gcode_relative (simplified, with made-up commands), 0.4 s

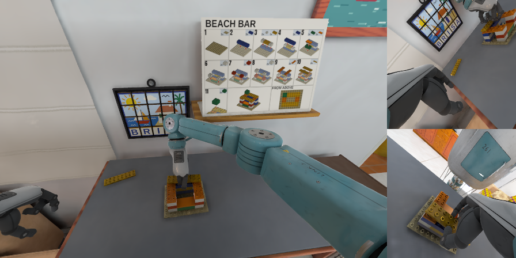R 500 -84 84, 5 -6 -100, -97 24 -6, 17, tips 16 23 107, 18 65 108, 7 45 65. L 439 301 153, 1 0 -100, -91 42 0, 26, tips 15 -18 124, 15 -75 125, 7 -44 74. Base. Head -16 34. Camera 165 -24 548, 80 -23 -56, -28 -96 0

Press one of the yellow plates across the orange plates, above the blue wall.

T1 G91 G1 X0.7 Y0.0 Z-2.2 A0.0 B0.0 C4.0 S2.2
T2 G91 G1 X0.0 Y0.0 Z0.0 A0.0 B0.0 C0.0 S26.2
M100 (base) -0.1 -0.1 0.0
